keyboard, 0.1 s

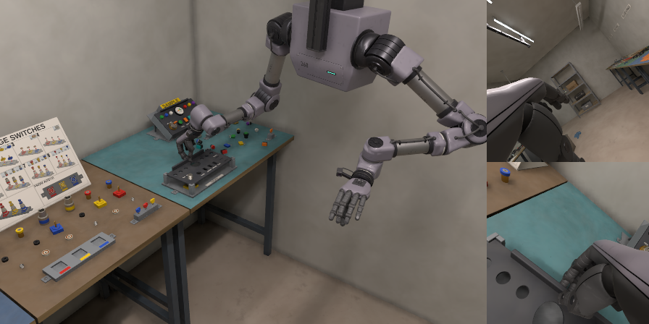R -227 918 1648, 14 98 -11, -83 18 53, 2, tips 15 38 124, 21 55 125, 5 55 125, -12 43 56, -28 40 51. L 280 754 1004, -32 77 -56, 38 64 66, 96, tips 15 12 123, 26 -105 124, 5 -106 125, -16 -106 122, -40 -102 103. Base. Camera 981, 1 49 87, 100 -1 0

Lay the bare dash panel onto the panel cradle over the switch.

R> thumb 0 -1 0 index 0 1 0 middle 0 1 0
